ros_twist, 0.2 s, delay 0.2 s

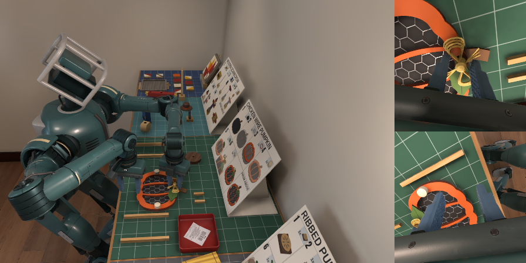R 332 -198 107, 0 0 -100, -100 -6 0, 49. L 459 -68 35, 1 0 -100, 98 -21 1, 32. Base. Camera 683 -907 863, -14 82 -55, 98 19 4

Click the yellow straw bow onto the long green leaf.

right_twist: {linear: {x: 0.000, y: 0.000, z: 0.000}, angular: {x: 0.00, y: 0.00, z: 0.00}}
right_gripper: {position: 0.049}
left_twist: {linear: {x: -0.059, y: 0.104, z: 0.115}, angular: {x: 0.00, y: 0.00, z: 0.00}}
left_gripper: {position: 0.032}
cmd_vel: {linear: {x: 0.000, y: 0.000}, angular: {z: 0.00}}
